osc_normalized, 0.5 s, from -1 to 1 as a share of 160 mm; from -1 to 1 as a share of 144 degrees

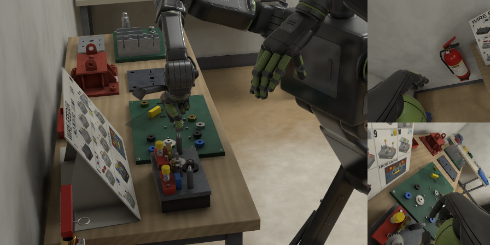R 424 -173 1013, -13 4 -99, -25 -97 -1, 15, tips 18 26 106, 17 68 108, 7 44 74, -10 41 64, -22 40 58. L 403 212 1278, 0 0 -100, -100 0 0, 96, tips 15 12 123, 21 -106 124, 4 -106 125, -13 -107 122, -28 -104 102. Base. Camera 1109 1028 1766, -45 -76 -47, -85 53 -4

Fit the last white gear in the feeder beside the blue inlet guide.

[-0.254, -0.635, -0.224, -0.001, 0.003, 0.074, 0.68, 0.000, 0.000, 0.000, 0.000, 0.000, 0.000, 0.000, 0.000, 0.000, 0.000, -0.004, 0.007, 0.000, 0.000, 0.000, -0.001, -0.007, 0.002, 0.000, 0.000, 0.000, -1.00, 0.000, 0.000, 0.000, 0.000, 0.000, 0.000, 0.000, 0.000, 0.000, 0.000, 0.000, 0.000, 0.000, 0.000, 0.000, 0.000, 0.000, 0.000]
